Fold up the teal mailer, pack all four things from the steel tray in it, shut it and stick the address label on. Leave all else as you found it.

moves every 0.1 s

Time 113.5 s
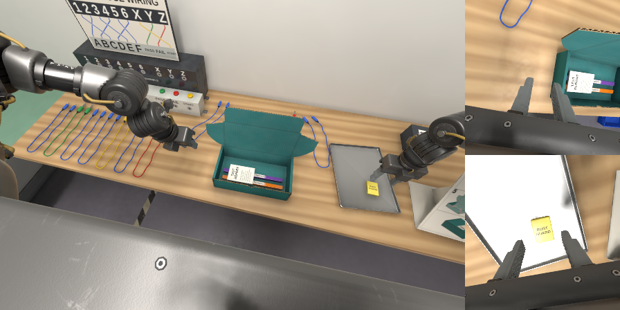C558 R634673328500600500597500474058e640566278 L463645350528592529594480473030e387554334

R498537495
R499532498
R499523500
R500514500
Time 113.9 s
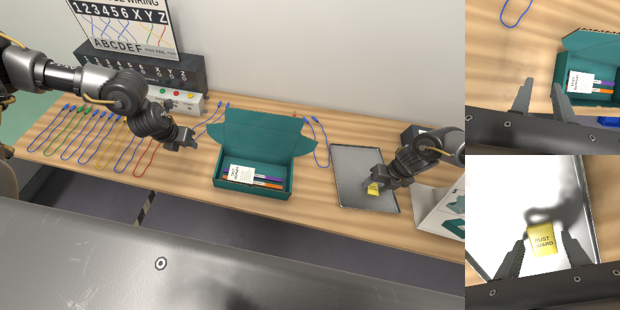C558 R634685326500600500597500474058e637574280 L463645350528592529594480473030e388554334

R500507500
hold
R500500499500500499500
R500499499500500499460
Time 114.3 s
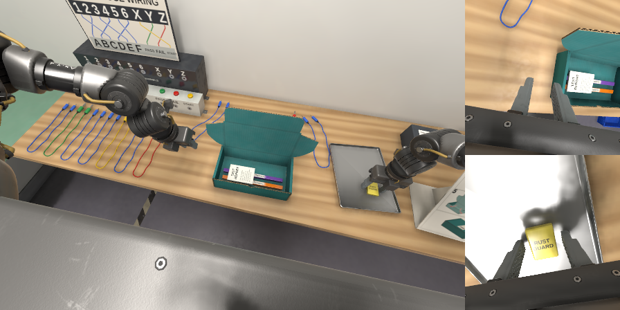C558 R634686327501600500597499474058e637576280 L463645350528592529594480473030e388554334

R500499500500500500460
R500500500500500500460
R500500500500500500460
R500500500500500500490
R500500500500500500490
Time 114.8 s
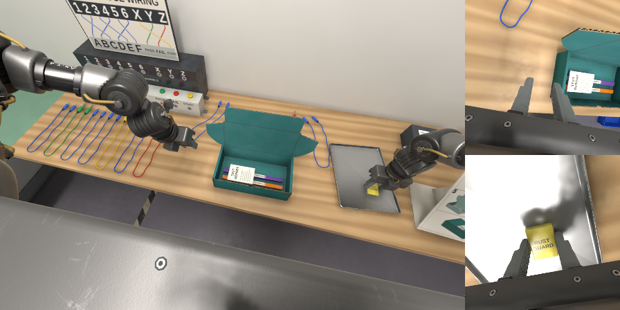C558 R634686327500600500597500474039e637575280 L463645350528592529594480473030e388554334

R500499500500500500490
R500491500
R500481500
R500469500
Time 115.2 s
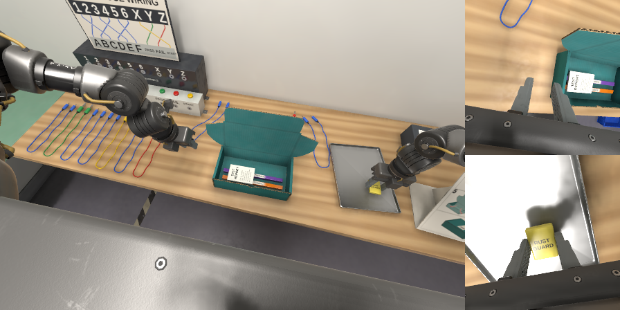C558 R634681327501600500597500474039e638573279 L463645350528592528594480473030e388554334

R499463499
R500474500
R500490500
hold
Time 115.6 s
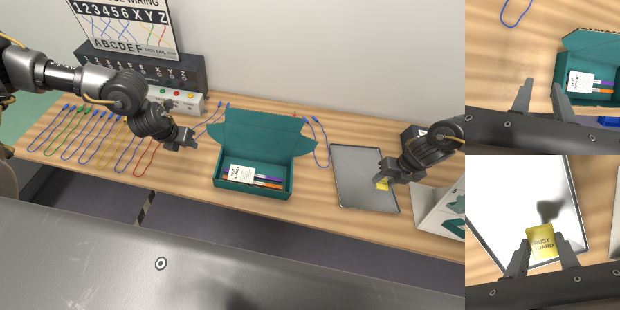C558 R634672327501600500596500474039e641567277 L463645350528592529594480473030e388554334

hold
hold
R473496500500503500500
R447491501500507500500
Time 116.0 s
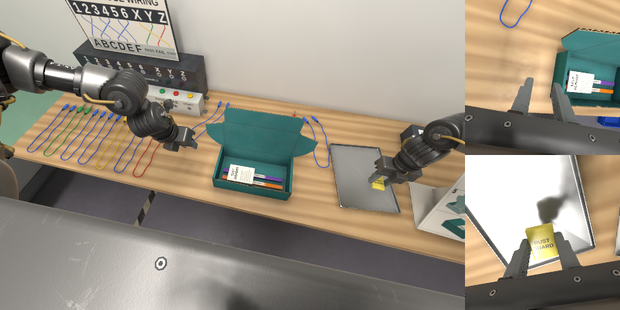C558 R627671327500600500596500471039e640567278 L463645350528592529594480473030e387554334

R434489501500509500500e488499517
R435489501500509500500e485499520
R436489501500508500500e481502523
R435490501499508501500e476503527
